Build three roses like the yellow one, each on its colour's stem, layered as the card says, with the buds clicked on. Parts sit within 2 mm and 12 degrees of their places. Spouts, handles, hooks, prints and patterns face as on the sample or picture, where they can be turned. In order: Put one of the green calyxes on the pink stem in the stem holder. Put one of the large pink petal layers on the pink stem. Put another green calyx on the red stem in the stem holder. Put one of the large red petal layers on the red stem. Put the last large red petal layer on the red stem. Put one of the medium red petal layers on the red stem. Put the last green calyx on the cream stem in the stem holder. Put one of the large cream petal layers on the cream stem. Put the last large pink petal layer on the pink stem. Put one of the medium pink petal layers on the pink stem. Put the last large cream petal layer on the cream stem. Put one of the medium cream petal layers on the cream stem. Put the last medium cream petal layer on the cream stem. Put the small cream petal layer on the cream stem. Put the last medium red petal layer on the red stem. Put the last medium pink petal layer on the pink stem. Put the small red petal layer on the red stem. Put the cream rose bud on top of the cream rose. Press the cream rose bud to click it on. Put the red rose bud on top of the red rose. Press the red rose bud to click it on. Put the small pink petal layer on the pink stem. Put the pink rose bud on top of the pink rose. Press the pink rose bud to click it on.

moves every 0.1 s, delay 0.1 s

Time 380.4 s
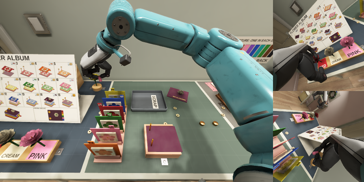C540 R463553330496594534401501485001t518534606i519556608m507544565e560524325 L387564267500600500526501403024t516481606i517426608m506457574e377544178 E472540

R458512463500496501500e460498496
R459513463500496500500e458497493
R459513462500496500500e457498490
R460514462500496500500e458501488
R460514461500496501500e459504486
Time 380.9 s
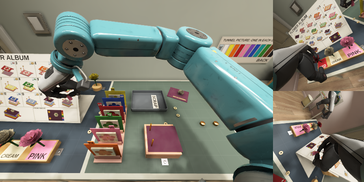C540 R440559310494594534402501478001t518534606i519556608m507544565e537522322 L387564267500600500526501403024t516481606i517426608m506457574e377544178 E472540

R460515461500495501500e458505483
R462515462500495501500e461505481
R468515467
R475514474500498500500
R482512482500498500500
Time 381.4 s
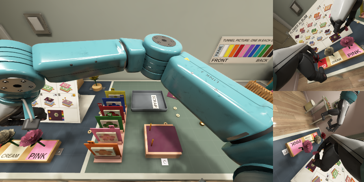C540 R421567291491594533404501472001t518534606i519556608m507544565e516525313 L387564267500600500526501403024t516481606i517426608m506457574e377544179 E472540

R488510488500498501500
R494505494
R498502498
hold
hold
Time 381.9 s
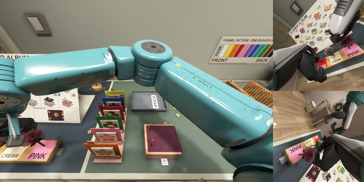C540 R416571286490594533405500470001t518534606i519556608m507544565e510527309 L387564267500600500526501403024t516481606i517426608m506457574e377543178 E472540

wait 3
R501504500500500502500
R502507500501500504500
R502508500501500506500t501503499m500501499
R501507500501500506500
R500506501
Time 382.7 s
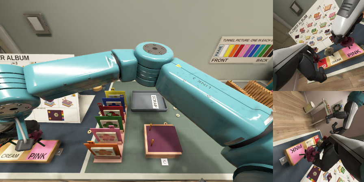C540 R417573286485593534405495470001t518534606i519556608m507544565e512529311 L387564267500600500526501403024t516481606i517426608m506457574e377543178 E472540

R498505502
R498504501
R500504500
R501503500
hold
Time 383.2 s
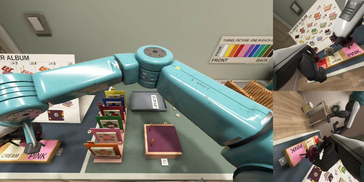C540 R416576287482592534405493470001t518534606i519556608m507545564e512531311 L387564267500600500526501403024t516481606i517426608m506457574e377543178 E472540

hold
hold
hold
hold
hold
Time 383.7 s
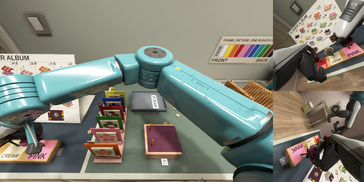C540 R417576287482592534405493470001t518534606i519556608m507545564e512531312 L387564267500600500526501403024t516481606i517426608m506457574e377543178 E472540

Rt500502499i500497498
Rt500501500i500499500
Rt500499500i500501500
Rt500498500i500501500
Rt500497500i500502499
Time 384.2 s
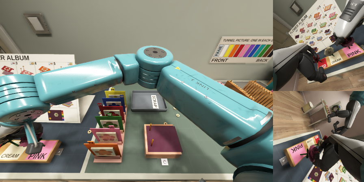C540 R417576287482592534405493470002t518534607i519557608m507545564e512531312 L387564267500600500526501403024t516481606i517426608m506457574e377543178 E472540

Rt500497501i500503500
Rt500495501i500507500m500499502
Rt499498500i499506500m500499505
Rt499500499m500500506
Rm500500506
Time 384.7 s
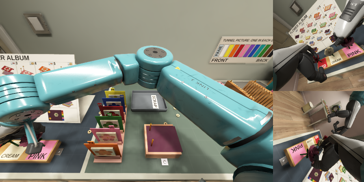C540 R417576287482592534405493470010t518528607i518563608m507544566e512531312 L387564267500600500526501403024t516481606i517426608m506457574e377543178 E472540

Rm500500505
R500497500
R499495499499500500500m500500502
R498492499497500498500
R497492499494500497500
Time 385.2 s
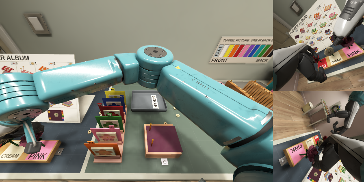C540 R416575287483593533405493470009t517530606i518564608m507544573e512530311 L387564267500600500526501403024t516481606i517426608m506457574e377543178 E472540

R494493498490499495500e494498495
R493497498488499494500
R492498498487500493500
R493499497487500493500e488502491
R493500497486499493500e488500490
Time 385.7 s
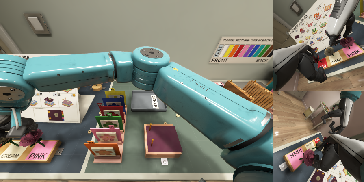C540 R414572285491598517405497470009t517530606i518564608m507544574e509531309 L387564267500600500526501403024t516481606i517426608m506457574e377543178 E472540

R493502497487499494500e488504490
R495504499492500496500
R498506500
R500508500
R501509500
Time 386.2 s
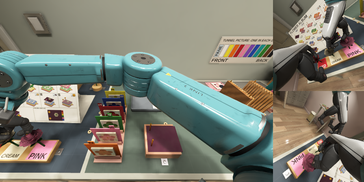C540 R411574283500600499405500470009t517530606i518564608m507544574e504533305 L387564267500600500526501403024t516481606i517426608m506457574e377543178 E472540

R501510500
R500513500
R499516500t501498502
R499517500t501498503
R499517500t501497504
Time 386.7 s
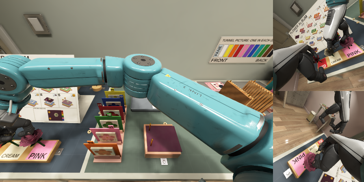C540 R411575284500600500405500470007t517532603i518564608m507544574e504534305 L387564268499600501526501403024t516481606i517426608m506457574e376544179 E472540

R499515500t501497505
R499510500t501496506
R498503500
R498494500t501495506
R499487500t501495506
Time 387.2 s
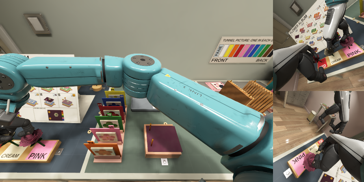C540 R411575283501600500405501470009t517530606i518564608m507544574e504534305 L387564267500600500526500403024t516481606i517426608m506457574e377544178 E472540

R500481500t501497503e502484499
R501481500t500501499e502480498
R500489500t499503497e501487498
hold
hold
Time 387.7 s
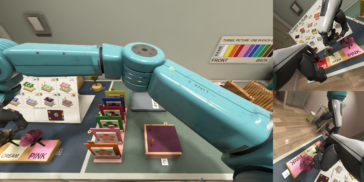C540 R411567283500600500405500470011t518528608i518564608m507544574e504527304 L387564267500600501526501403024t516481606i517426608m506457574e377543178 E472540

Rt500501499
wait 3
R503492502t500496500i500504500
R507483505500501500500t499490500i499509500
R517475510500502500500t498486503i498514501
R526473514500504500500t498490502
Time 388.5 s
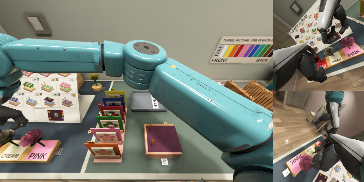C540 R413564284500600500405500470014t517526606i517568608m507544574e505526305 L387564267500600500526501403024t516481606i517426608m506457574e377543178 E472540

R533474518500505500500t499493501
R535478520500505500500e534484519
R532484519500504499500t500498500
R527489515500504499500
R519494511500503500500
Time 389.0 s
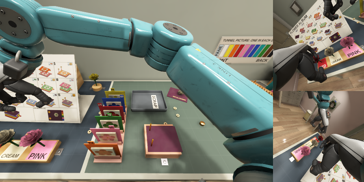C540 R429552293500600500402500478031t516515608i516579609m507544574e521518314 L387564267500600501526501403024t516481606i517426608m506457574e377543178 E472540

R513498508500502500500
R507500504
hold
R500500500
hold
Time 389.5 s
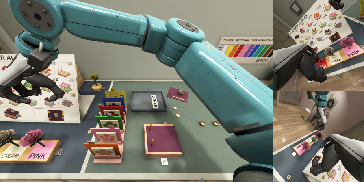C540 R435550297499600500402500481031t516515608i516579609m507544574e528518317 L387564267500600500526501403024t516481606i517426608m506457574e377543178 E472540

hold
hold
hold
hold
hold
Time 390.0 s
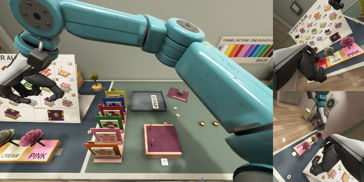C540 R435550297500600500402500481031t516515608i516579609m507544574e527518317 L387564267500600500526501403024t516481606i517426608m506457574e377543178 E472540

hold
hold
hold
hold
hold
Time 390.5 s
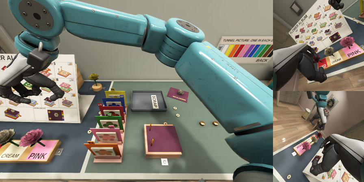C540 R435550297500600500402500481031t516515608i516579609m507544574e527518317 L387564267500600500526501403024t516481606i517426608m506457574e377543178 E472540

done
